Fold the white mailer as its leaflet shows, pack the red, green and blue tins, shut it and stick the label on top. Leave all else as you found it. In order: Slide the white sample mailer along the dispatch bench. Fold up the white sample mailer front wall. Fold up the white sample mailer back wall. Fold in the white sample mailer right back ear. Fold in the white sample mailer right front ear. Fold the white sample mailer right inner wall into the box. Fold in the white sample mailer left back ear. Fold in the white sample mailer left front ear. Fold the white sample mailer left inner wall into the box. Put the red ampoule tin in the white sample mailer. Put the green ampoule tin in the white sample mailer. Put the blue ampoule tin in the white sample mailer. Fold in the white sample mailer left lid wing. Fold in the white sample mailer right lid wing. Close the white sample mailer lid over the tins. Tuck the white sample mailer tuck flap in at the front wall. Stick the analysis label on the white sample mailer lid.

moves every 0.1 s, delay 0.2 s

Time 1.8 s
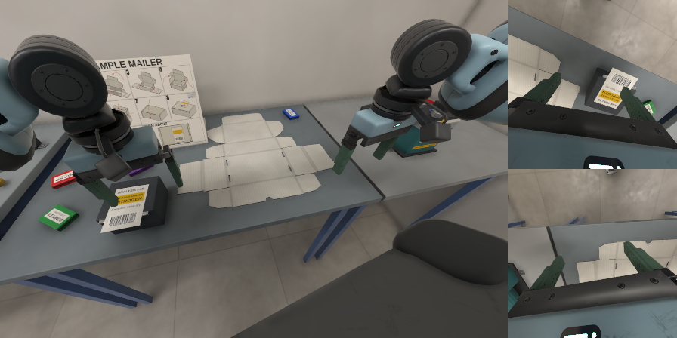C546 R559575321500600500408500462110e628534291 L446577302500600499408499462110e390532251

hold
R500498500 L500498500e500502500
R500491500e500501502 L500491500e502506502
R500483500e499499503 L500483500e503505502
R500478500500500500500e498494503 L500477500501500500500e505498502
R500473500501500500500e497489503 L500472500e505492501
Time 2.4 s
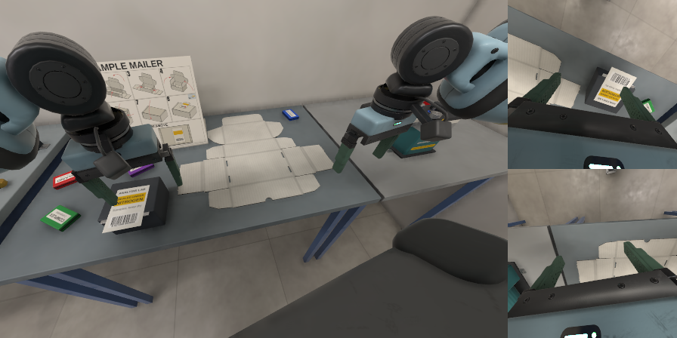C546 R558574322500600500408500462110e627537292 L445576303500600499408500462110e390536252

R500472500e497486502 L500472500e506489502
R500476500e498486502 L500476500e505489501
R500479500e498487501 L500480500e505489500
R500479500e498486501 L500479500e505487500
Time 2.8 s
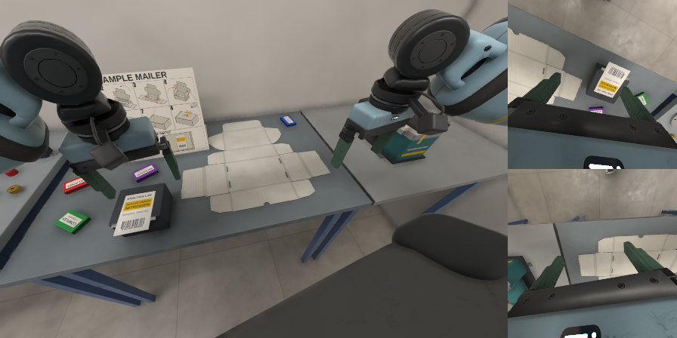C546 R557572324500600501408500461110e625541296 L444574305500600500408500462110e391542255

R500480500e498486501 L500479500e505487500
R500482500e498488501 L500483500e505489499
R500482500e498488500 L500483500e506490499
R500485500e498488499 L500485500e506491498
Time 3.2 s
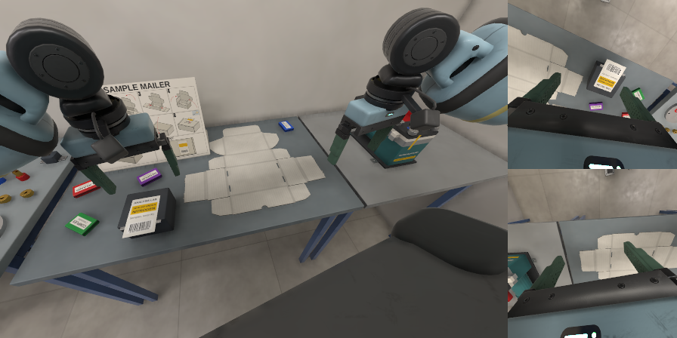C546 R556573327500600501408500461110e623544299 L443574308500600500408500462110e392546258

R500492500499500500500e498494500 L500493500499500500500e506498498
R500499500e497502501 L500501500e505505500
Le503507501
hold
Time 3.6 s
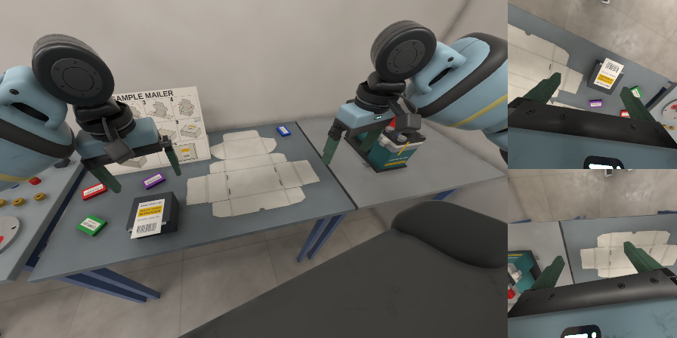C546 R555577330500600500408500461110e621549302 L442578311500600499408499462110e392552260

R500498500
hold
B500499499
B501495497
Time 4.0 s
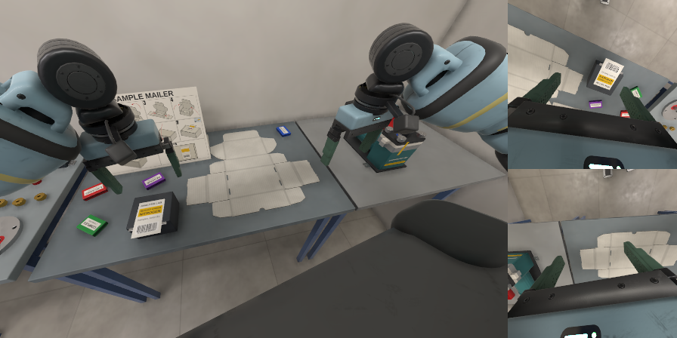C546 R555577330500600500408500462110e621550302 L442579311500600499408499462110e393554260

B502489493
B504482488
B505476484
B506471481
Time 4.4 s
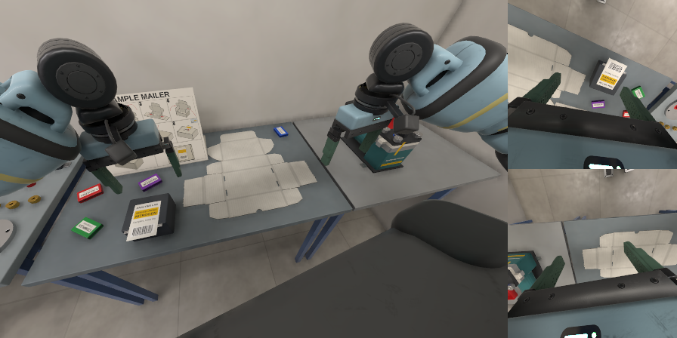C546 R555577330500600500408500462110e621550302 L442579311500600499408500462110e394554261

B506468479
B507466478
B507465477
B507465477
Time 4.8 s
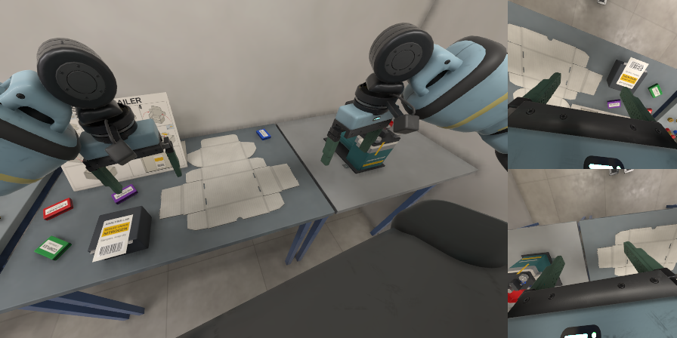C546 R555577330500600500408500462110e621550302 L442579311500600499408499462110e393553260

B506468479
B505471481
B505475483
B504480487
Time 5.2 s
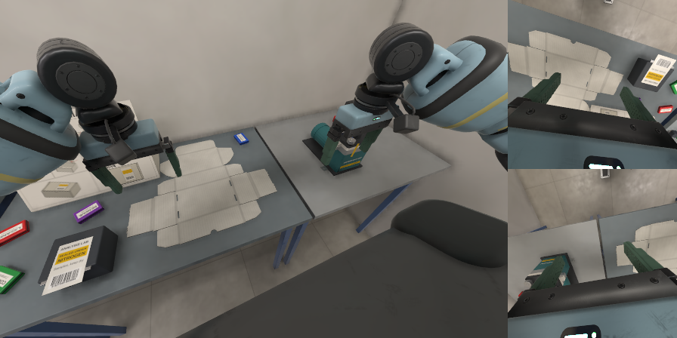C546 R555577330500600500408500462110e620550301 L442579311500600499408499462110e393553260

B503486491
B501492495
hold
hold
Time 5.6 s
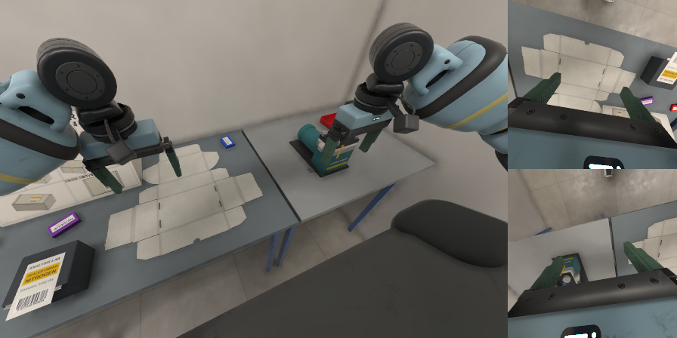C546 R555577330500600499408500461110e620550301 L442579311499600499408499462110e393553260

hold
hold
hold
hold
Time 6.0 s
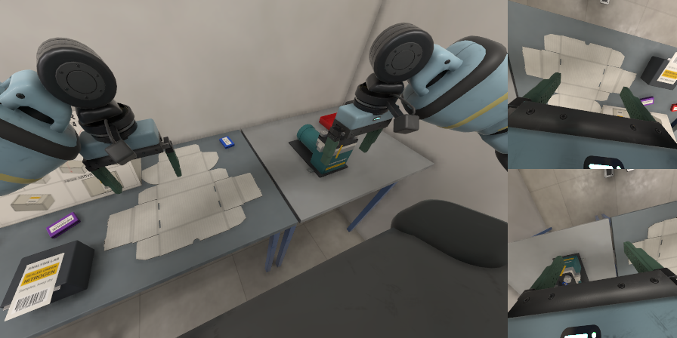C546 R555577330500600500408500462110e621550302 L442579311500600499408499462110e393553260

hold
hold
R489507507502507503477 L494507506513512508475e486486489
R478515514503513506460 L489514511526524516460e473475478
R473518516504516507460 L486517512530529518460e470484473
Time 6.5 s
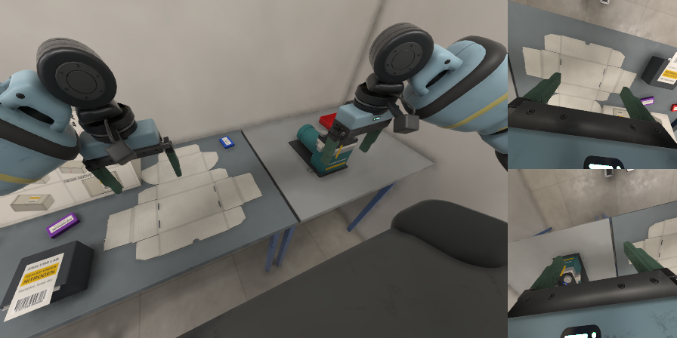C546 R553578331498600501406499465107e620551302 L441580312495600506405498468110e391551259

R473518516504516507460 L487518512529531518460
R472517516504515509471 L489516512528532519500
R472517515503514511470 L491515511528532519500
R472516514502514512500 L493515510527532519460
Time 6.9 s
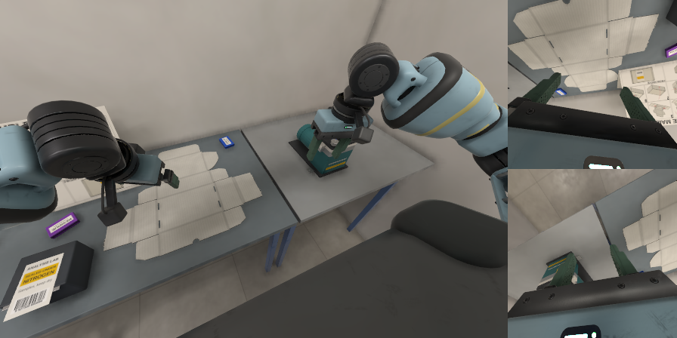C546 R541586338488599508401489487049e616555306 L436587317484583553403476508102e380550247

R471516513502513512489 L494515509525533519460e478517461
R471516512502513512500 L495516508524534520460e480515459
R471516511500512511491 L496516507524534521460e483515460
R470517511499512511500 L497517505523534522472e487515463
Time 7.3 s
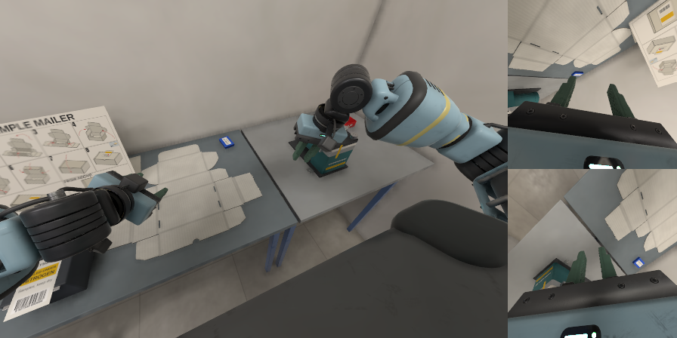C546 R529593344474595514404472507024e613560308 L433594321499554584427443536044e370557231

R470517511499512512495 L497517504522534523480e491513468
R471517510498512511500 L497518504520535523500
R472518508497513510500 L497519503519535524500
R472518508496513509500 L497520502519534524500
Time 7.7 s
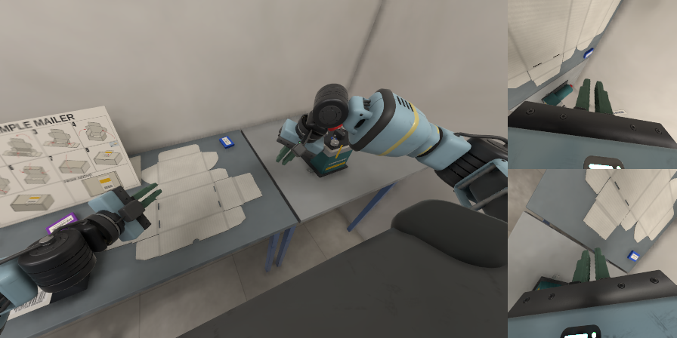C546 R518600348463591518411459522010e609565309 L433601322527532591466415540010e367562220

R472518508495512508497 L497521500518534525497
R472518506493512507500 L497522498516534527500
R473519504491512505495 L496521498516534527495
R473520504490512505500 L497521499516534528500
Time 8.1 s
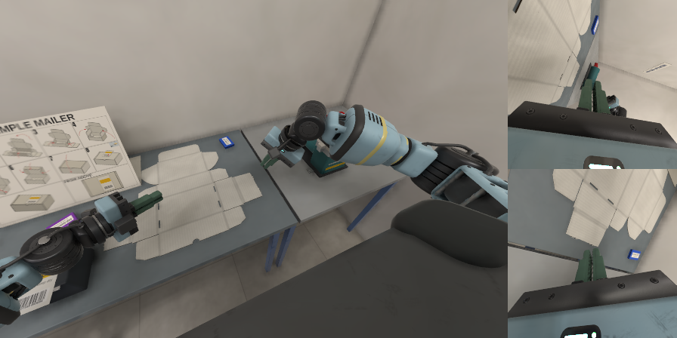C546 R504608352454587519425451544004e600574312 L432611322564527572523404516004e369575214

R473520504490513504500e476512506 L497522499516533528500
R474520502488513502500 L496520499516533529500
R474521501485512501500 L494520499515532530500
R474521500484512500500 L492520500514531531500e508485530
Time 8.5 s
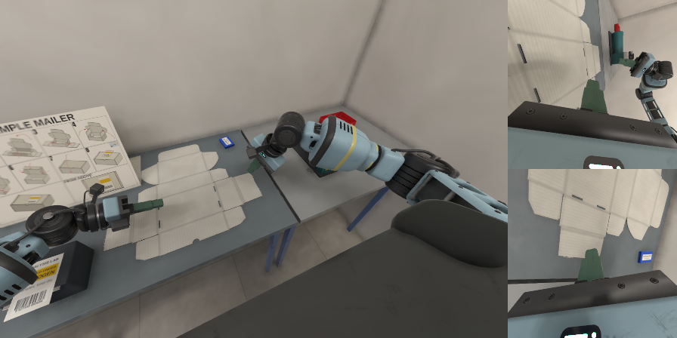C546 R494616353453587514436455562000e592578314 L430619322578541548555419479000e372579221

R475521500484512499500 L492520500514531531500e508483528
R477520499483512498500 L491519501515531531500
R479520498482511496500 L490519502515530532500
R479519497481510495500 L488517503515529533500
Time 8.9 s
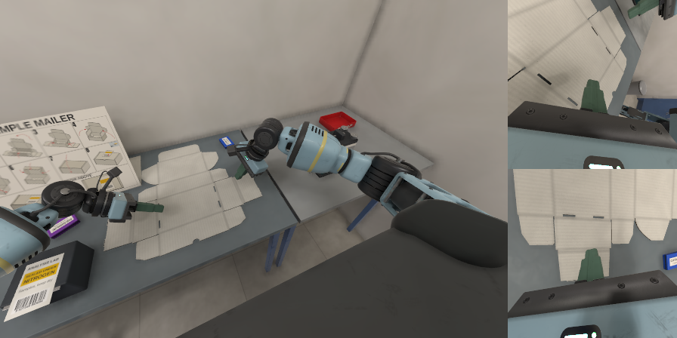C546 R482627353455590499450476584000e574584317 L426629322567571522562463431000e377573236

R481518497482509496500 L488514504514527531500
R489511498490506498500 L492508503508517519500
R496503499497503499500 L498502501503506507500
hold
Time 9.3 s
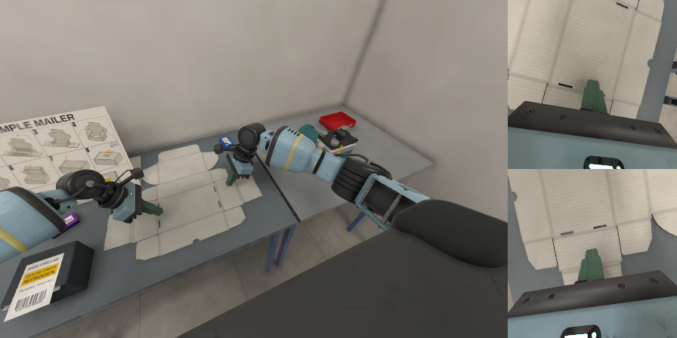C546 R474634352459590483461500592000e560585317 L422634323541590516539499408000e379567242

hold
R501509500 L501508500
R502517500 L502514500
R502521499 L502517500
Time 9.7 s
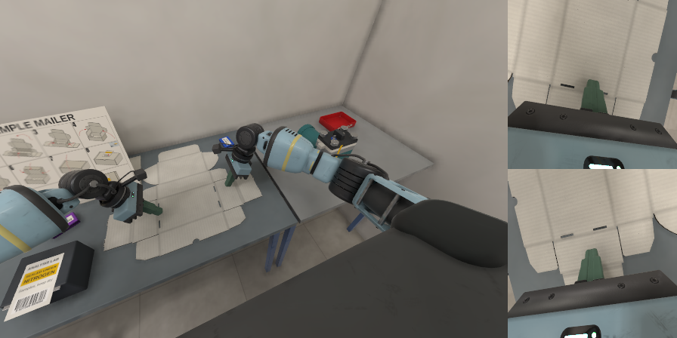C546 R474634352460590483462500592000e560585317 L422635324540590517538500408000e379567242

R501519498 L501515501
R500512498 L501510500
L501506500
R500511498
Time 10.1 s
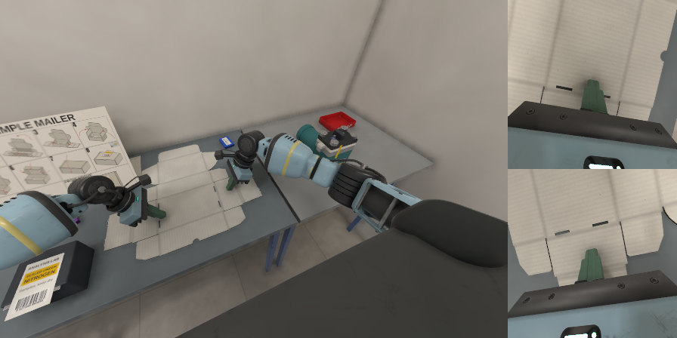C545 R474640352459590484462499592000e559588316 L422640324540590518539501408000e380571243

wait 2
R500509498
R502507497 L502505499
R509507490 L509505491
R517507481 L517505482
R523507473e532506494 L524506474
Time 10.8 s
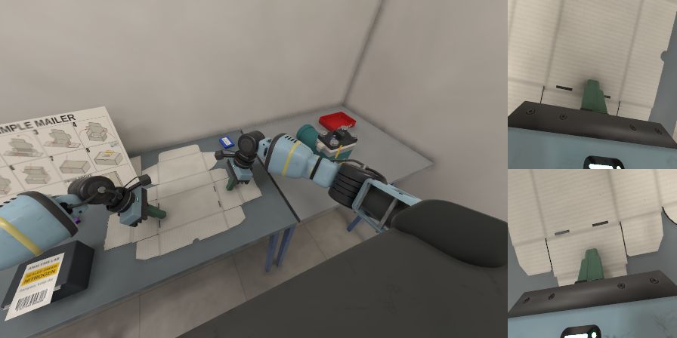C546 R475640351459590484462499592000e562588316 L422640324540590518539501408000e380570242

R525507470e534505493 L525506471
R523507470e532506492 L524506470
R520507471e527506491 L521506470e492498489
R517507472e522505491 L518506472
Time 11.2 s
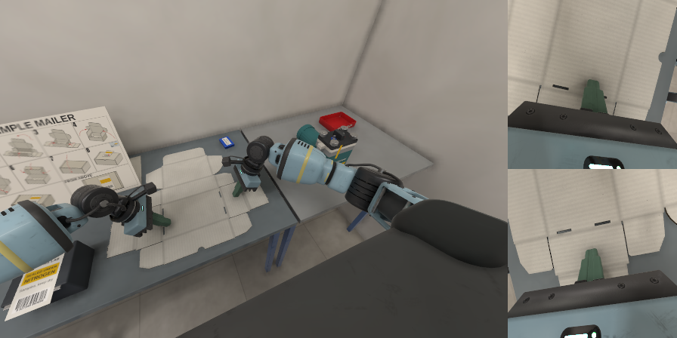C546 R484640341458590485462498593000e576590313 L431640314540590518539502408000e376570237

R513507475e517503492 L514506477
R508507484 L509506485
R503505491499499499510
R499492489502499501508
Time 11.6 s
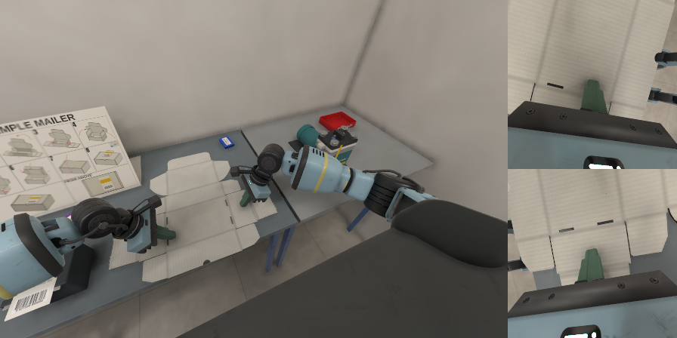C546 R489640333459590485462498593000e582591311 L436640305540590518539502408000e374569234

R496478482507498505523 L502506497
R492475475515498510500
R490484465521497514532
R488489459524496516500
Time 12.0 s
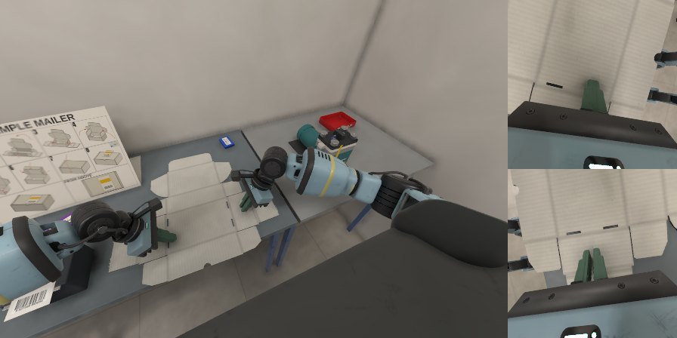C546 R489634326454589491461489591014e589591308 L437640304540590518538501408000e374569233

R488490458524496517510
R487494458523496516500
R488498459522496515500
R487502459521497515500e506530462
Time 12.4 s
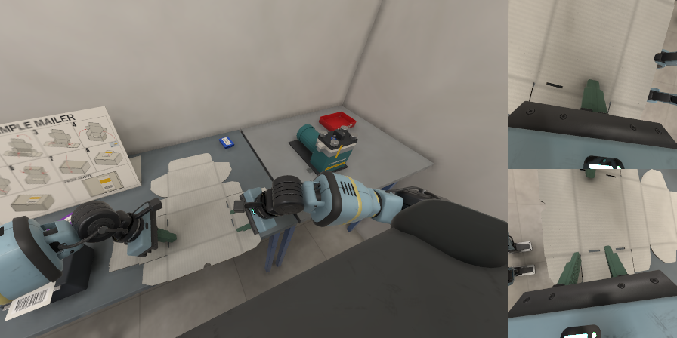C546 R484629311437577514462455581045e595596301 L437640304540590518538501408000e374569233

R487505459521497515500
R487506459521497514500
R488507461520497513500
R493505474514498509500
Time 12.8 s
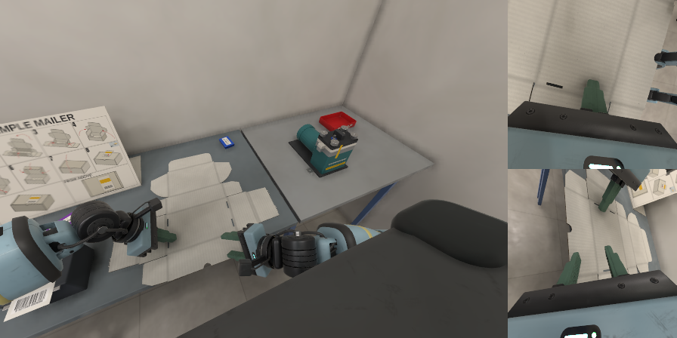C546 R479629293421554531472425560045e598609284 L437640304540590518538501408000e374568233

R498502490
hold
hold
hold
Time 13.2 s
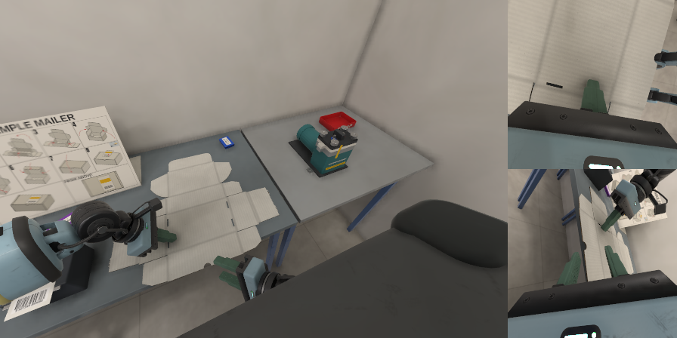C546 R476631282414536538482412543045e599616268 L437640304540590518538501408000e374568233

hold
hold
R500501501
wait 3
R495514504500502500500e494507487
R490526508500504500500e489514472
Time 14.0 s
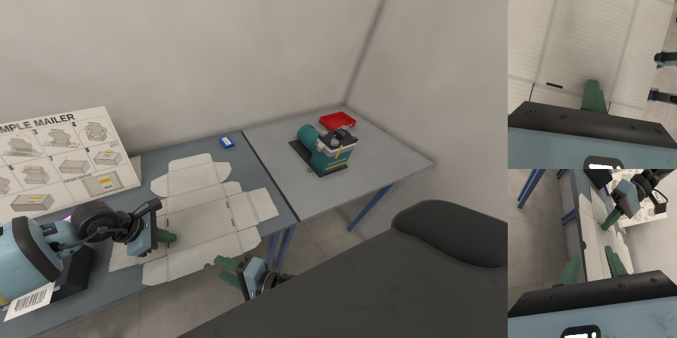C546 R476631282415536537482412543045e599616268 L437640304540590518538501408000e374568233

R489523513500504500500e487513475
R491513518e488508488
R492506521e490505499
R492502520500500500485e491502508
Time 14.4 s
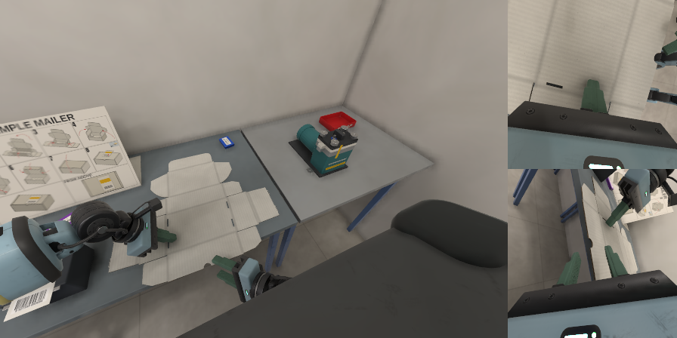C546 R472639286416536541484412544045e594621260 L437640304540590518538501408000e374569233

R495498514
R498494507500500500473
R497488509
R496483512503501502478
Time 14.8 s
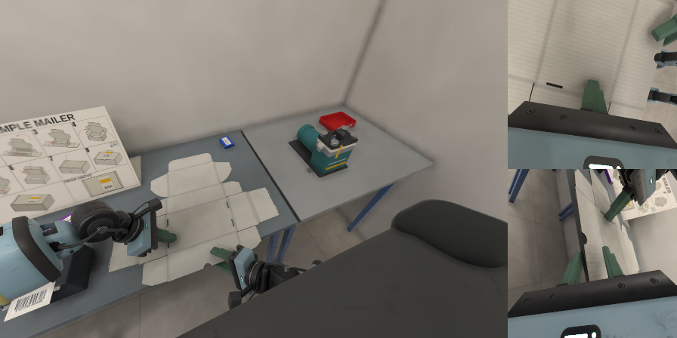C546 R470642291417538540482413545028e593621262 L437640304540590518538501408000e374569233

R495482513
R494483515502502502500 L501503498498500500510
R493484518495502499500 L499489500498499499506
R494493511485501495500 L497471503497497497512
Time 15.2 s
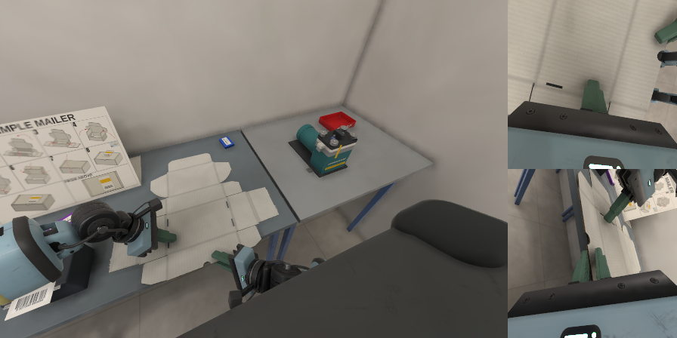C545 R470639291417539539481414547012e593621264 L437640304540590518538501408000e373569233

R497495506480501492500e488491535 L489455508493493493500
R499495504478500492500e487489536 L482451512489489489524
R499496506477500491500e486489533 L477453514487487487500
R498496507478500492500e486489529 L476458513486486486507
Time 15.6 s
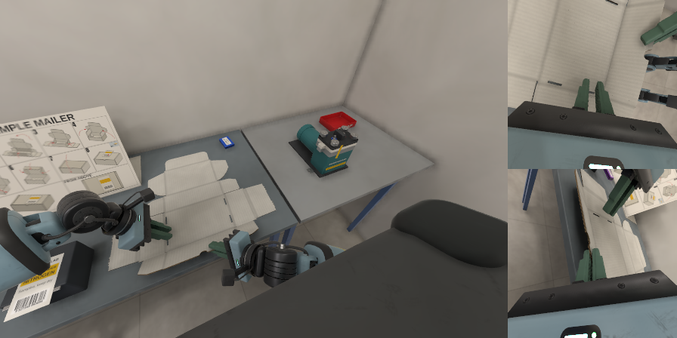C546 R468633296419549533478423560004e588619275 L435629305544589515543494410017e372564232

R500494506481500496500 L476467510485486486500
R502492505484500500500 L476477507485485485506
R503489504485499504500 L476482505485485485500
R505486504485499506500 L475485504485485486505
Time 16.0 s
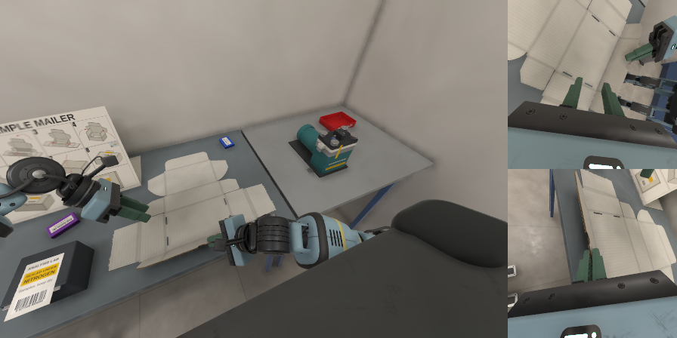C546 R468630298424564515472448580004e584613288 L424610310560579507558463427042e371559232

R509485503485497507500 L477489504485485486500
R514484502485495507500 L479492505485485486505
R517485500485493507500 L482497505485485486500
R517487500485491506500 L484501505485485486504
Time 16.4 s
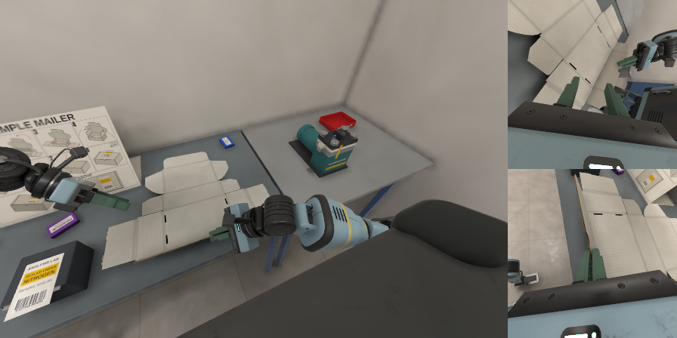C546 R471624300419559499471463588004e591607292 L413604312575566507561436452052e372561232

R516489500486491505500 L486506505485485486500
R515491499486491503500 L487510506486485486504
R513495498488490499500 L489513506486485485500
R510498497489490497500 L491515506485484485505
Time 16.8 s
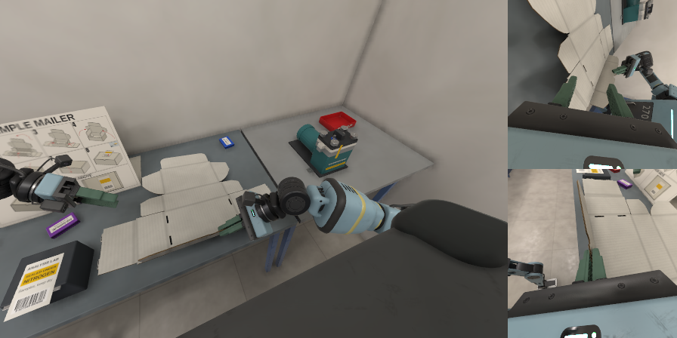C546 R478618300417551478462478590003e598600295 L407605315585551512553417482060e373565234

R506499497490491496500 L492517506485484486500
R504499498491493496500 L495516507486486487500
R503500499494496497500 L512515509492491492500
R501500499 L531515511497497497500
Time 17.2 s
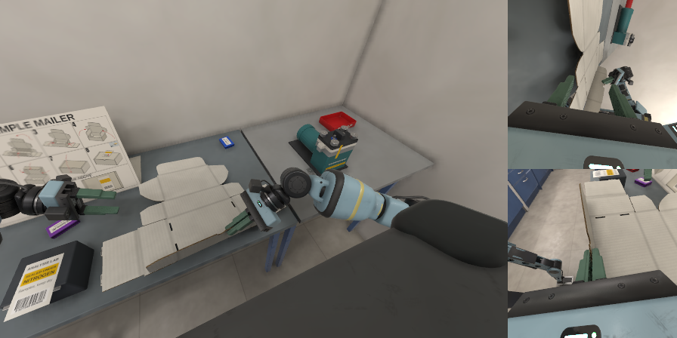C546 R482617299424550460449492586003e596598298 L403611317590536523534407512065e376572234

L541515512e506507506
Re500498501 L540515511e507506507
L535513510
L531511509
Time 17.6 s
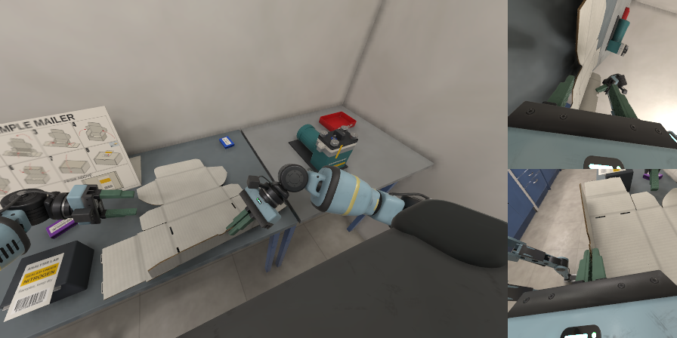C546 R482617299426551456447496585003e596598299 L413617321591532525528406519065e378575236

L526511507
L521508506500500500478
L512504503
hold
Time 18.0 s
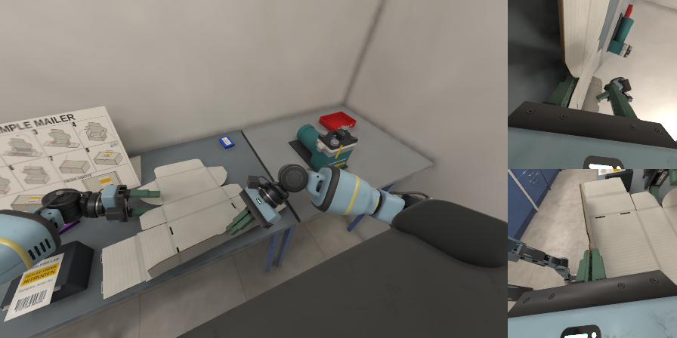C546 R482617299426551456447496585003e596598299 L428623325591533525529406518065e382579239

hold
R500501500499499500500 L500500500500500500478
hold
hold
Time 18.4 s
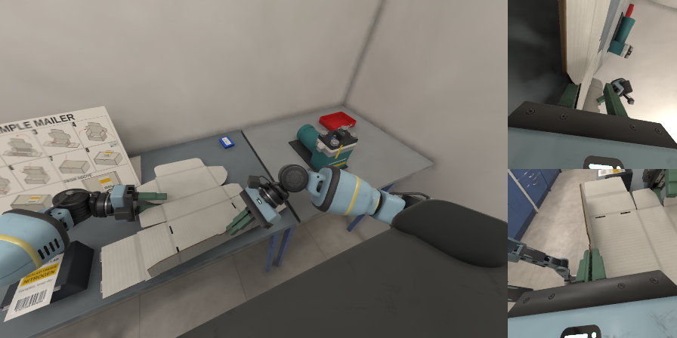C546 R482617299425550456447496585003e596598299 L430623326591533525529406518037e382579240

hold
L501500500500500500478
hold
hold
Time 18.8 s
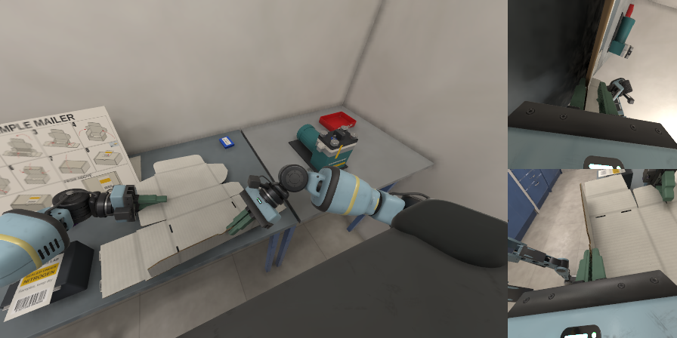C546 R482617299425550456447496585003e596598299 L430623326591533525529406518016e382579240

hold
hold
hold
R499500500499499498500 L502494502505502504500
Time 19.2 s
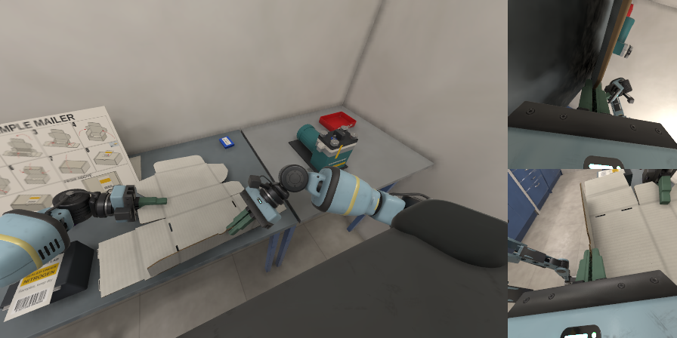C546 R483617299425549456447496585003e596598299 L430623326591532525528406518004e382579239

R499501500498499497500 L503488503511504508500
R499501501498498497500 L504486503513505510500
R499501500498498497500 L505487502513506510500
R499500500498497497500 L505487501513506510500
